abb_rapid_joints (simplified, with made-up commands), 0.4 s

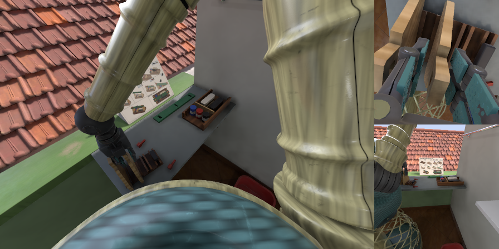R joints 142 -8 64 123 -49 -43 65, 370 231 136, 0 0 -100, 57 -82 0, 32. Torso joints 644. Base. Camera 128 -3 609, 66 -3 -75, -5 -100 0
MoveAbsJ [141.8,-8.2,64.1,122.8,-48.5,-42.6,64.6], v10, fine, tool0;
g_MoveTo 32.1;
Set_torso [643.7];
Set_base [0.0,0.0,0.0];

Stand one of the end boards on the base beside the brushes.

MoveAbsJ [141.8,-9.0,63.5,122.9,-49.0,-41.5,65.1], v30, fine, tool0;
Set_base [0.1,0.0,0.0];
